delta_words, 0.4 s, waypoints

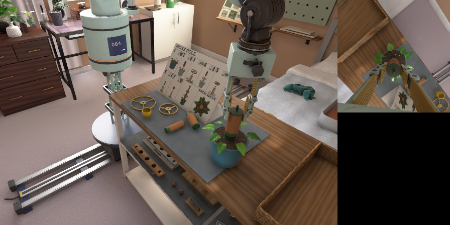R 249 461 619, 0 100 0, -99 0 12, 49. Camera 698, 1 60 80, 100 -2 0

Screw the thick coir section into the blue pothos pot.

R down 2 cw 39 close 6
